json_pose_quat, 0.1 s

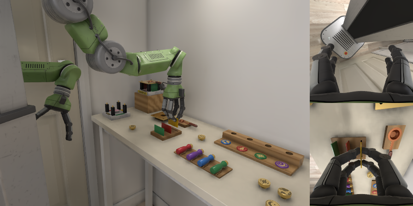R 395 -379 69, 0 0 -100, 85 -53 0, 0, tips 18 -7 146, 18 6 146, -18 5 146, -18 -7 146. L 115 30 50, -53 2 -85, -65 64 42, 126, tips 18 74 147, 18 -74 147, -18 -74 147, -18 74 147. Base. Camera -425 -572 370, 91 31 -27, 32 -95 1
{"right": {"position": [0.395, -0.379, 0.069], "rotation": [0.001, 0.876, 0.483, 0.000], "gripper": 0.000, "thumb": [0.018, -0.007, 0.146], "index": [0.018, 0.006, 0.146], "middle": [-0.018, 0.005, 0.146], "ring": [-0.018, -0.007, 0.146]}, "left": {"position": [0.115, 0.030, 0.050], "rotation": [0.243, 0.407, -0.871, -0.125], "gripper": 0.126, "thumb": [0.018, 0.074, 0.147], "index": [0.018, -0.074, 0.147], "middle": [-0.018, -0.074, 0.147], "ring": [-0.018, 0.074, 0.147]}, "base": [0.000, 0.000, 0.000]}

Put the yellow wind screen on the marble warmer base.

{"right": {"position": [0.395, -0.379, 0.075], "rotation": [0.000, 0.876, 0.483, 0.000], "thumb": [0.018, 0.016, 0.132], "index": [0.018, -0.027, 0.123], "middle": [-0.018, -0.029, 0.123], "ring": [-0.018, 0.027, 0.123]}}
